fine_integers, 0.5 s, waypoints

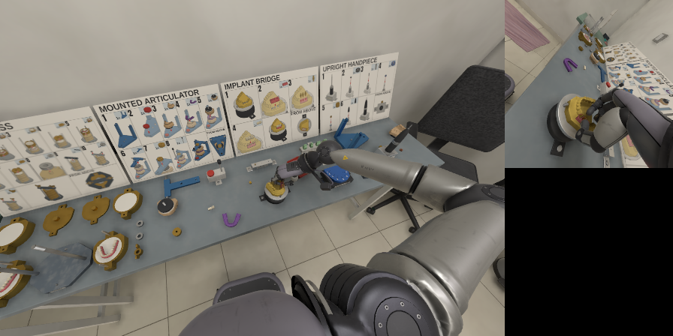R 412 -199 67, 3 8 -100, 27 96 9, 4, tips 14 27 90, 15 52 92, 5 36 62, -8 34 55. Base. Head -14 54. Camera 121 -20 617, 57 -14 -81, -24 -97 0
41220,-19941,6703,4347,30941,1369,418,1419,2717,9016,1484,5177,9178,512,3614,6159,-841,3367,5453,0,0,0,-2418,9415

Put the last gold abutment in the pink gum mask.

42384,-19439,9465,4348,30947,1367,415,1430,2644,9028,1482,5131,9168,509,3619,6216,-843,3364,5446,1,0,0,-2408,9410
